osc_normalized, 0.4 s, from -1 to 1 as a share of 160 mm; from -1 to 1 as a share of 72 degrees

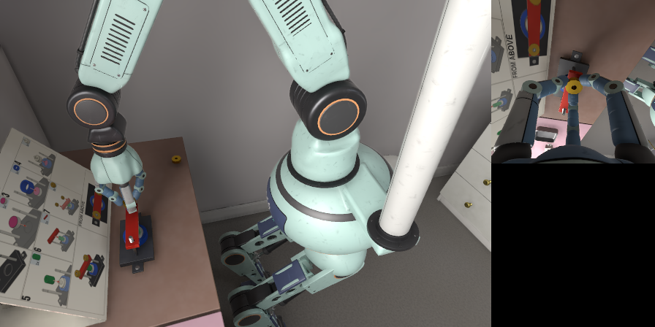R 379 -5 91, 0 1 -100, -98 20 0, 21, tips 0 -17 147, 17 10 147, -17 10 146. Base. Camera 247 471 610, -20 -72 -67, -97 22 5

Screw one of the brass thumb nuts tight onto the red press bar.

[-0.002, -0.001, -0.046, -0.004, -0.005, -0.090, 0.91, 0.000, 0.000, 0.000, 0.000, 0.000, 0.000, 0.000, 0.000, 0.000, 0.000, 0.000, 0.000]
